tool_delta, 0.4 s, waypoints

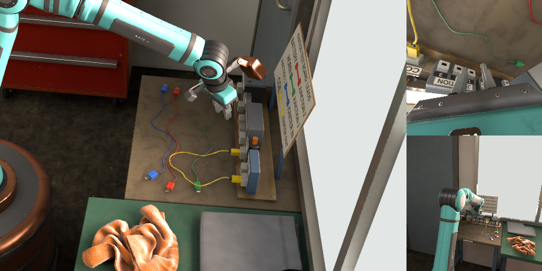R 179 1222 1570, 26 94 22, -65 1 76, 30. Camera 1312, 6 64 76, 100 -10 0

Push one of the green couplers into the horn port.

R448584520481502447500
